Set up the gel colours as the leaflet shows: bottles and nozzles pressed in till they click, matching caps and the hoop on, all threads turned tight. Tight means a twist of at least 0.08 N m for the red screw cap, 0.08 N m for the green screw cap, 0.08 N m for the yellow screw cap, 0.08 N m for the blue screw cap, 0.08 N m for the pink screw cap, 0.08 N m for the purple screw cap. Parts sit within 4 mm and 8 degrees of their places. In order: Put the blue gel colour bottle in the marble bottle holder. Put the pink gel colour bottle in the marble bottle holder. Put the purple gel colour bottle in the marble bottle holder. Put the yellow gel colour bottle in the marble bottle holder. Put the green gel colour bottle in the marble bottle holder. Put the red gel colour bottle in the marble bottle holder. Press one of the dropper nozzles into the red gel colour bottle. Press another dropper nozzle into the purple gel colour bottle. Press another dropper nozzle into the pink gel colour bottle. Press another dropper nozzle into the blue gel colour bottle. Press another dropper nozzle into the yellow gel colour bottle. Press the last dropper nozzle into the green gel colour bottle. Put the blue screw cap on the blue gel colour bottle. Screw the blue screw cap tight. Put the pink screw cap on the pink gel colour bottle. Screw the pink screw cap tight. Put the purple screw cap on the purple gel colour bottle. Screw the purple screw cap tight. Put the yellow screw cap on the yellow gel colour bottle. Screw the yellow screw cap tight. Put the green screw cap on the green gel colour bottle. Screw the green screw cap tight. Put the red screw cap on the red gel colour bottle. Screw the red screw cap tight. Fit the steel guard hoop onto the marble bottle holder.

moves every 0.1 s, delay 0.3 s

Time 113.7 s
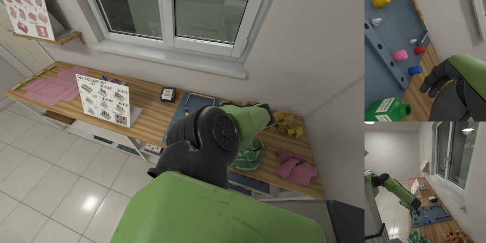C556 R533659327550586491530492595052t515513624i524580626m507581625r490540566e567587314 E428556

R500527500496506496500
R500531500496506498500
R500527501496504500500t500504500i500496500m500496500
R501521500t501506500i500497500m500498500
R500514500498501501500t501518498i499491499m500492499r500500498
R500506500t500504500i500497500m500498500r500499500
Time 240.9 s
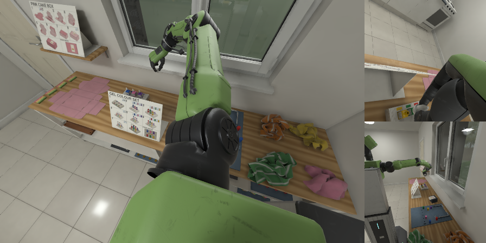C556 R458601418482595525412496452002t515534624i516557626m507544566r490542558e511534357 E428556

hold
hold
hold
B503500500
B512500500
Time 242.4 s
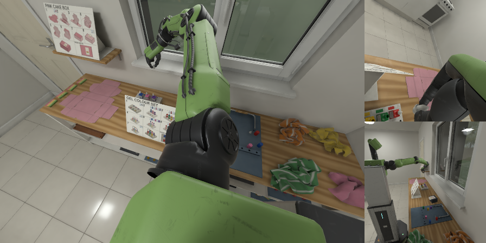C556 R456599418482595527412496452002t515534624i516557626m507544566r490542558e510533356 E428556

B534500500
B521500500
hold
hold
hold
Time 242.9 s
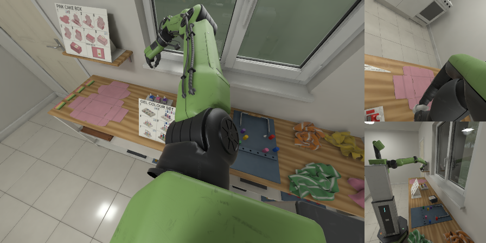C556 R456599418482595526412497452002t515534624i516557626m507544566r490542558e511533356 E428556

hold
hold
hold
R500501500
R501504499e500505500
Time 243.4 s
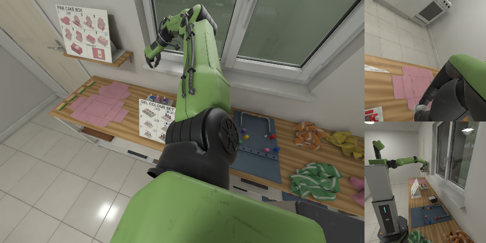C556 R456599418482595527412496452002t515534624i516557626m507544566r490542558e510533357 E428556

R501508499e500509500
R500513500e500514500
R499517501e500517500
R499521500e500521500
R500524500e500523500
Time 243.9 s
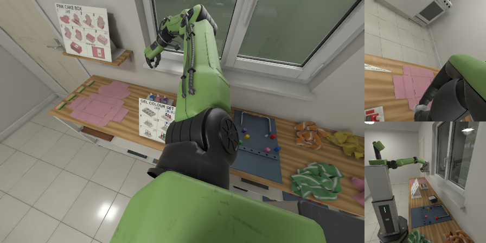C556 R456599418482595527412496452002t515534624i516557626m507544566r490542558e510533357 E428556

R500527500e501524500
R500528500e501525500
R500526500e501524500
R500524500e500523500
R499524500e500523500
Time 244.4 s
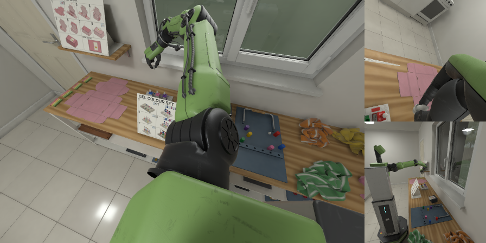C556 R456600418482595527412497453002t515534624i516557626m507544566r490542558e510534357 E428556

R499524500e500523500
R500523500e500523500
R500523500e500523500
R500523500e500523500
R499524500e500523500
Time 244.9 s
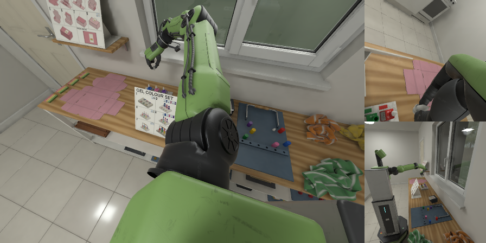C556 R456601418482595527412497453002t515534624i516557626m507544566r490542558e510534357 E428556

R499524500e500523500
R500524500e500523500
R500523501e500523500
R500523501e500523500
R500523500e500523500
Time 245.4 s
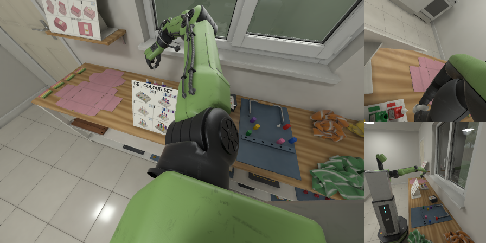C556 R456600418482595527412497453002t515534624i516557626m507544566r490542558e510534357 E428556

R500524500e500523500
R500524500e500523500
R499524500e500523500
R499523500e500523500
R500524500e500523500
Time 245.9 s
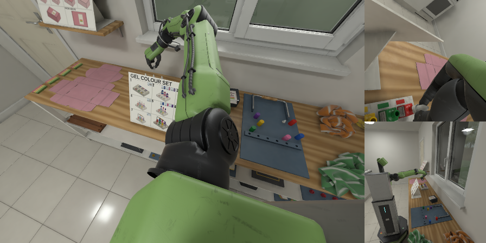C556 R456600418482595527412497453002t515534624i516557626m507544566r490542558e510534357 E428556

R500524500e500523500
R500524500e500523500
R500522500e500523500
R500520500e499522500
R499517500e499521500
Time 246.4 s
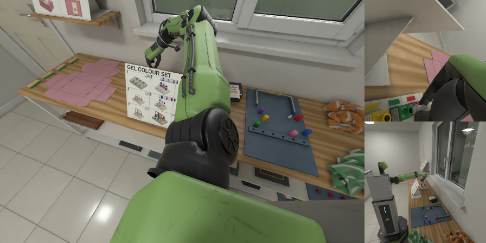C556 R456600418482595527412497453002t515534624i516557626m507544566r490542558e510534357 E428556

R499513500e499516500
R500509500e500510500
Re500504500
hold
hold
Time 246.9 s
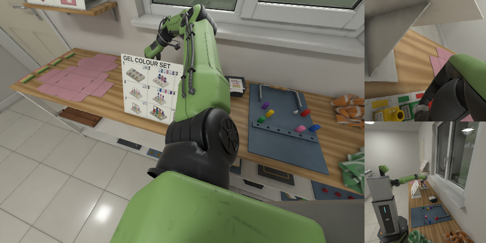C556 R456599418482595527412496452002t515534624i516557626m507544566r490542558e510533356 E428556

R500506500501501501500
R501512501501502502500
R501513500501503502500
R501511500
R500507500501501500500
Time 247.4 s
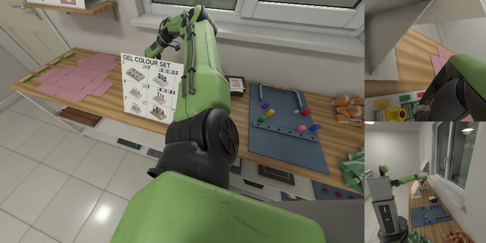C556 R456601419481594528412496454002t515534624i516557626m507544566r490542558e511534357 E428556

hold
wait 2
R500502500500501500500t501510497i502490496
R499504500500502501500t501514496i502485494m500500499r500500499
R499505499
R500505499500501500500m500500498r500501498
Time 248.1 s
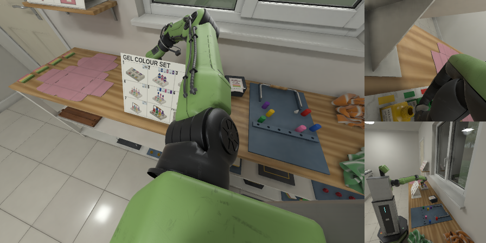C556 R456604419481594529411496455002t515534624i516557626m507544566r490542558e512535357 E428556

R501506500500502500500
R501507500
R501506500500501500500
R501507500500501500500
R502510500500502500500
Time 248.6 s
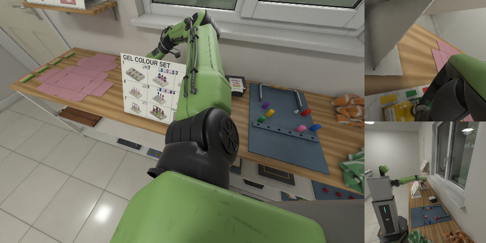C556 R456607419481594530409495459001t515534624i516556625m507545564r490543556e513536357 E428556

R502513500
hold
R502509500t504513496m500501499r500500499
hold
hold
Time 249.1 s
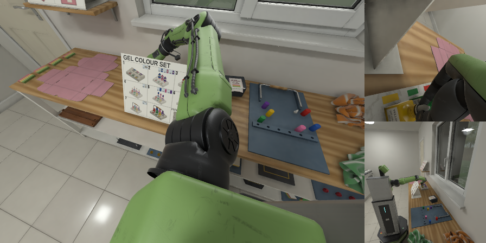C556 R456608419481593531408495460000t513535624i516556625m507545564r490543556e514537358 E428556

R501502500
R500497500499499499500
R499497500t503513496
R500497500500499500500
R500497500t501512497i502488496
Rt501510497i502489496
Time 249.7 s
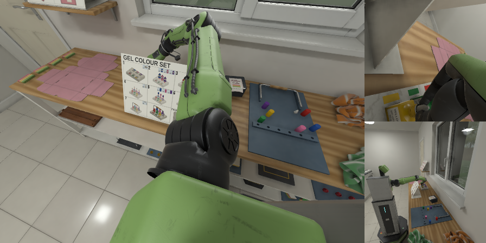C556 R456609418482594530409495460001t514535624i516556625m507546563r490543555e514537356 E428556

Rt501512496i502487495
Rt501513496i503486495
Rt501510497i502489496
R500499500t500504499i500496499
R500501500t500499500i499501500
Rt500498500i500502500
R500499500t500497500i500503500
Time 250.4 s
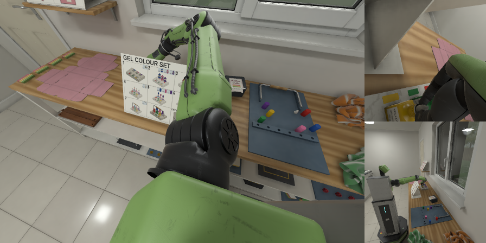C556 R456609419481594530409495459002t515534624i516557626m507546563r490543555e514537356 E428556

R500490500500498500500t500496500i499504500
R500480502501496501500i499505500m500500502r500499503
R496473514507498504500t500495500i499508500m500498507r500498506
R493473528514503507500m500499505r500497507
R492474540520509510500t501498500m500499506r500498506
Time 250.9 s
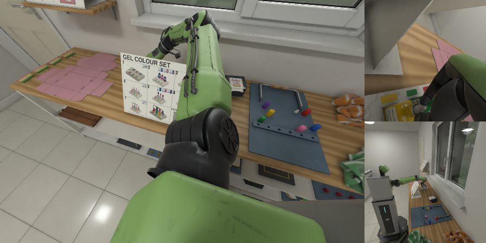C556 R456605419480593530410495457009t514530624i515561626m507545563r490543556e513536356 E428556

R494475543523513511500t501499500m499500505r500499505
R497474543524515511500m499499505
R499471542524516510500m500500502
R502469541524517509500m500500502
R506465538523519509500
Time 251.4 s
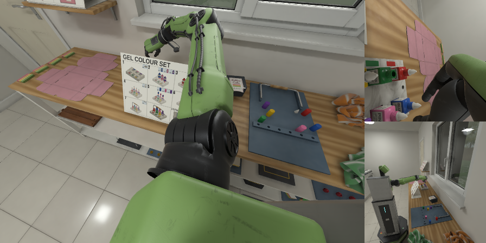C556 R453590439474574562405493469014t515526624i515568626m506543572r490540565e517535356 E428556

R510461535522520508500
R515456531521521508500
R519454527520522507500
R523450522518524507500
R528449517516525506500
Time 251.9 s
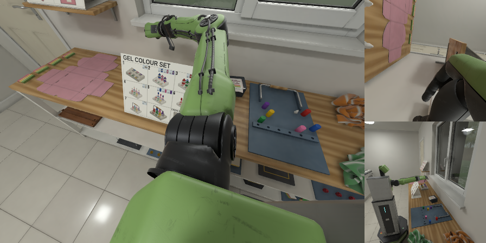C556 R458569459493540591401486498014t515526624i515568626m506543574r490540566e522538356 E428556

R532447511514526506500
R535448505512526506500
R538450499509525506500e505515500
R532461496505519505500e501526501
R522472495502513503500e498519501
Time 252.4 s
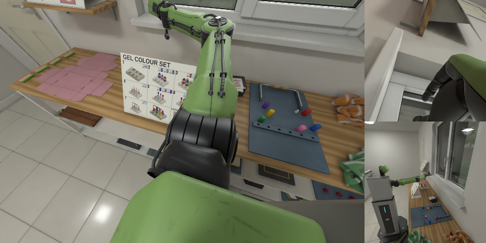C556 R473544467528518594409473532014t515526624i515568626m506543574r490540566e525539355 E428556

R517477495501510502500e499502500
R518477494501510502500
R521476492501510503500
R530470489500514505500
R540463484498517507500
